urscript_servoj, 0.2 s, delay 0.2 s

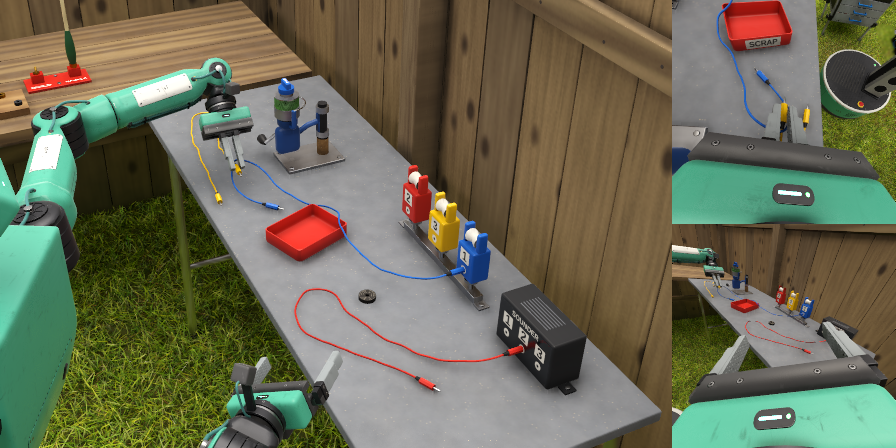R joints 37 15 -12 123 -103 70 -38, 537 -37 210, 31 95 -7, 89 -26 37, 110. L joints 98 105 -93 68 -47 102 -97, 338 740 72, 29 -67 -68, -92 -39 -1, 10. Torso joints 397. Base. Camera 633 -1029 1153, -3 82 -57, 100 4 0
servoj([0.6387, 0.2538, -0.2056, 2.1529, -1.7990, 1.2260, -0.6591]) # right
rq_move(0) # right
servoj([1.7112, 1.8258, -1.6270, 1.1920, -0.8169, 1.7746, -1.6978]) # left
rq_move(231) # left
set_torso([0.397])
set_base([0.000, 0.000, 0.0000])

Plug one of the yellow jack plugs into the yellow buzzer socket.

servoj([1.7165, 1.8320, -1.6035, 1.2098, -0.8143, 1.7550, -1.6502]) # left
rq_move(255) # left
